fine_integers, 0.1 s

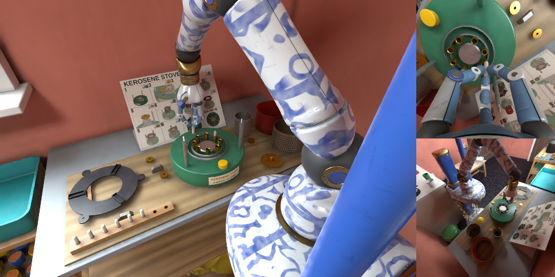R 513 88 961, 0 1 -100, 95 31 0, 5, tips 0 -10 146, 9 5 146, -9 5 146. Base. Camera -107 336 1366, 73 -36 -58, -46 -89 -3
51264,8763,96094,-18456,-25344,-84,456,0,-956,14616,948,548,14587,-910,491,14616,0,0,0

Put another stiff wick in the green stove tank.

52137,4450,95718,-19733,-24455,19,0,0,28,14086,-349,-186,13757,394,-226,13786,0,13,1
